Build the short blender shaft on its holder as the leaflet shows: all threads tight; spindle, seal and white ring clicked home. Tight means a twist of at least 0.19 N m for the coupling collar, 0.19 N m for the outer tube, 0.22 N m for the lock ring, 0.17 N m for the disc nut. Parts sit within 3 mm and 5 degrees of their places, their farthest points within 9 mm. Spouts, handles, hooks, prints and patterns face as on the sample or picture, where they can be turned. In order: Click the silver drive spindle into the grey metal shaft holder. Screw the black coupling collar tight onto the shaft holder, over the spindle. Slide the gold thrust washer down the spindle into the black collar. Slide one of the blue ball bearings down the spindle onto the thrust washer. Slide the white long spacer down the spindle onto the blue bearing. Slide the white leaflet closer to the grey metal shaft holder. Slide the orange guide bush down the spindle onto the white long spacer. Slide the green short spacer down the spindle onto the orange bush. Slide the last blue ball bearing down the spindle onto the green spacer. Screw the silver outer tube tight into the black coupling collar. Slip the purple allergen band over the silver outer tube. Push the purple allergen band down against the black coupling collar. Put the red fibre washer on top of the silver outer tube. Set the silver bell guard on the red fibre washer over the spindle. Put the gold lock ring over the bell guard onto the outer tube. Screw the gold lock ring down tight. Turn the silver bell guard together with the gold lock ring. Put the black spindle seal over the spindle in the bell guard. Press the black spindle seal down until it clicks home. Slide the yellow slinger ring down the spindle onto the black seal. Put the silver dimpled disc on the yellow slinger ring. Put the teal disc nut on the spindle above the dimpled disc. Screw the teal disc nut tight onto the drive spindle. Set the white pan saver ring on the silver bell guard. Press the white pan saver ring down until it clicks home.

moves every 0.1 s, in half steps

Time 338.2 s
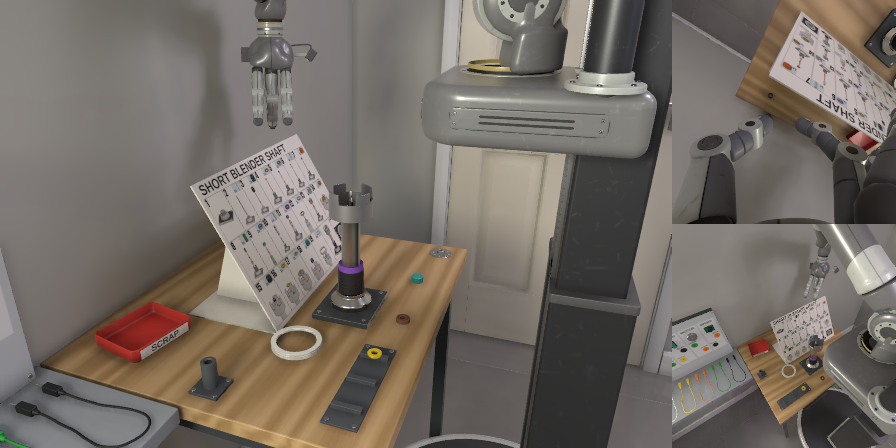C522 R460558560497600496512496401028t500473676i530625656m500524678r470624657e489438484

R451538518
R446542521
R446544523
R453554518
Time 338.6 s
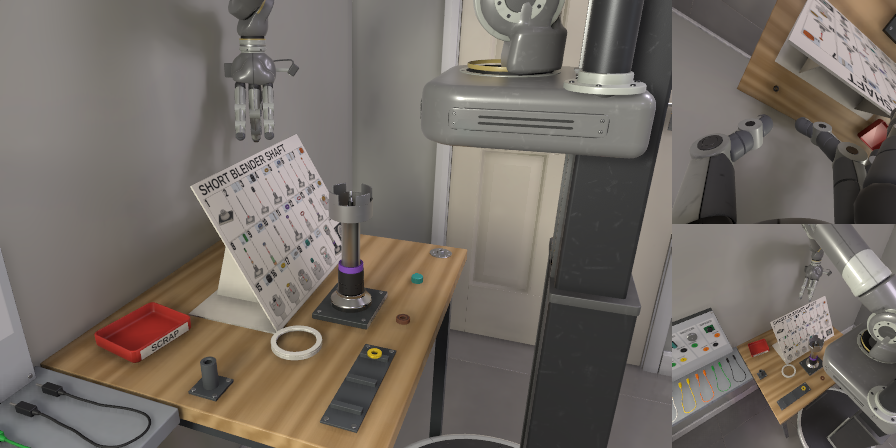C522 R449568565498600495512496401028t500473676i530625656m500524678r470624657e483449489

R463564513
R479572508
R492576505
R500580502
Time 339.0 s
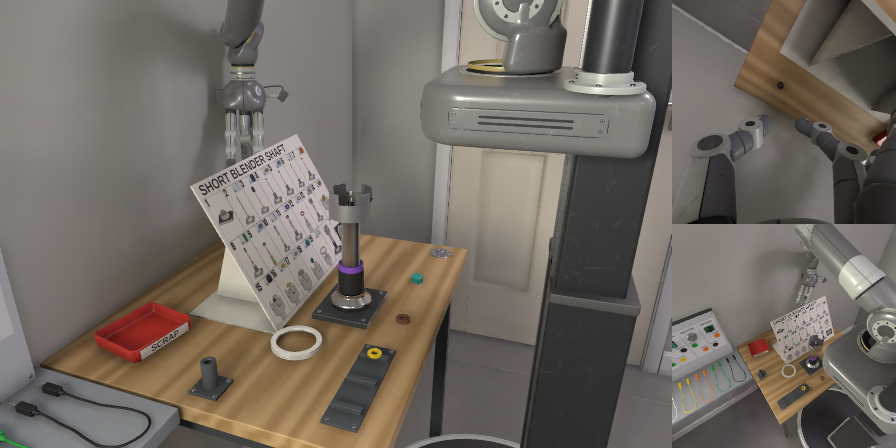C522 R443583567498600495512496401028t500473676i530625656m500524678r470624657e479461494

R500582500
R502582500
R500580500
R500580500
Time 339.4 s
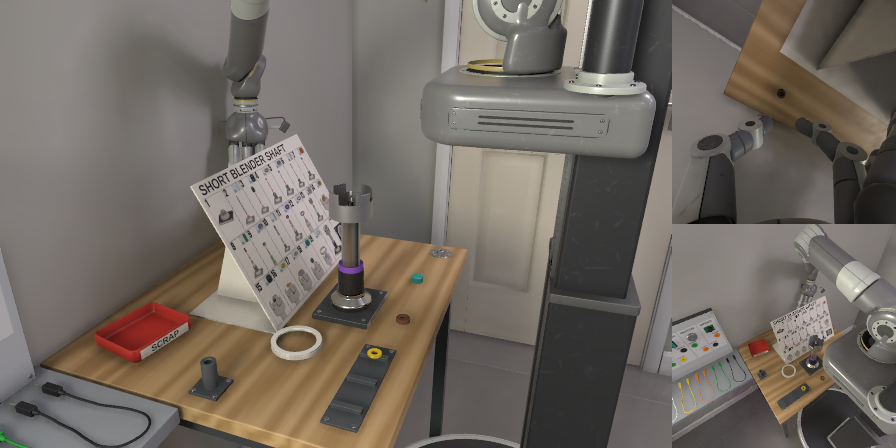C522 R443602567497600495512496401028t500473676i530625656m500524678r470624657e476473497

R500580500
R500578500
R502574500
R502556500
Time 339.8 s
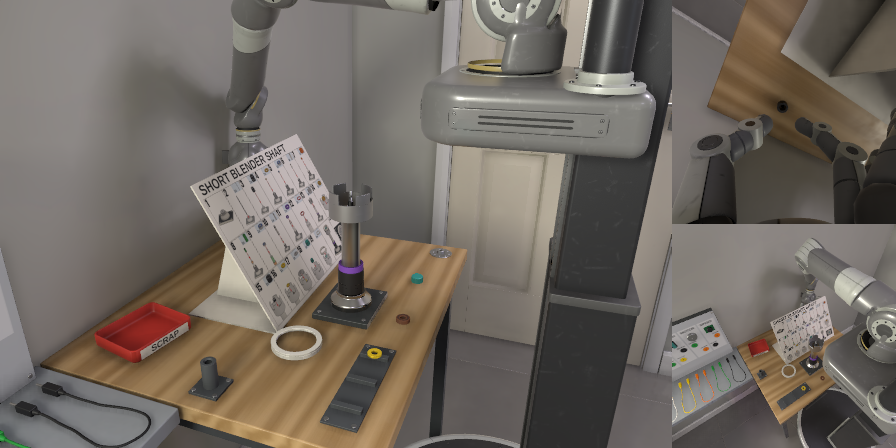C522 R443619567497600495512496401028t500473676i530625656m500524678r470624657e475486501

R500534500
R498514500
hold
hold
